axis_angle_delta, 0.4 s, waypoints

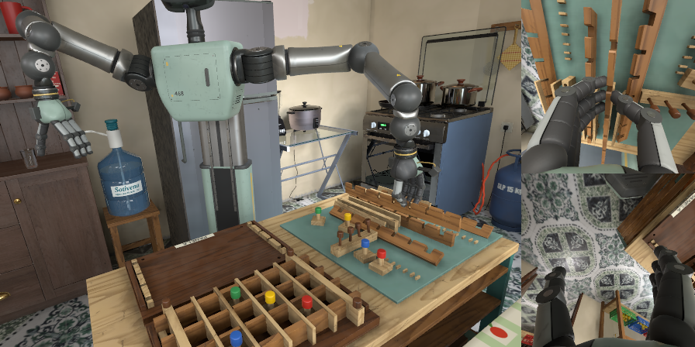R 483 -269 350, 0 0 -100, 0 100 0, 126, tips 0 -75 145, 23 74 147, 0 74 147, -23 74 147. L 253 710 131, -10 11 -99, 71 -69 -15, 2, tips 0 11 144, 23 -9 146, 0 -9 146, -23 -8 146. Base. Camera 1210 512 542, -92 -24 -32, -23 97 -6

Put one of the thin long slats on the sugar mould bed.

right position: 0.1 0.0 0.0; rotation: 0.82 0.55 0.13 0.1; index: 0.0 0.0 0.0; middle: 0.0 0.0 0.0; ring: 0.0 0.0 0.0
left position: 4.7 -14.4 0.8; rotation: -0.02 -0.03 1.00 26.0; gripper: 0.0; thumb: 0.0 -2.4 -1.3; index: 0.0 1.1 -0.5; middle: 0.0 1.3 -0.6; ring: 0.0 1.4 -0.6
base: 0.0 0.0 0.0
